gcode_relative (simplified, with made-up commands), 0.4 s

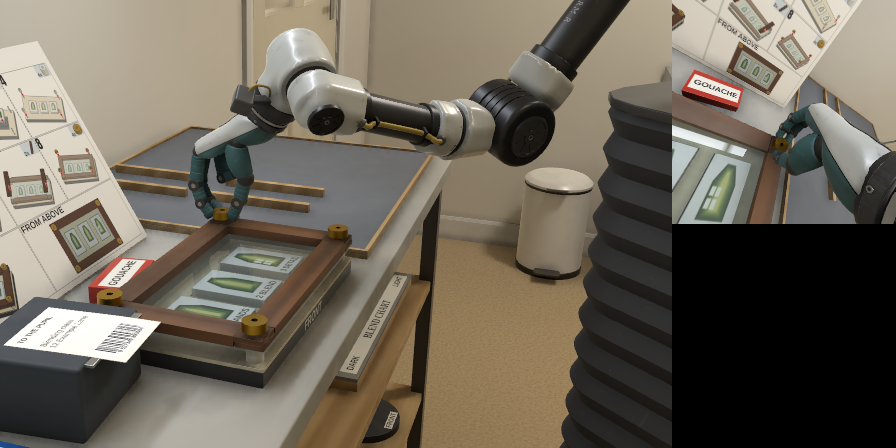R 533 -410 69, 0 1 -100, 50 -87 -1, 16, tips 15 32 124, 24 63 125, 5 63 124, -10 41 57, -22 41 51. Base. Camera 988 506 434, -53 -77 -35, -83 56 3

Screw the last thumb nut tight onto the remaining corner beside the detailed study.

G91 G1 X-0.2 Y0.3 Z0.3 A0.1 B-0.1 C-43.0 S1.3
M100 (thumb) -0.1 3.7 -1.9
M100 (index) -0.6 -2.3 -1.2
M100 (middle) 0.0 -1.4 -0.3
M100 (ring) -0.9 1.4 -1.5
M100 (little) -0.3 1.0 -0.7
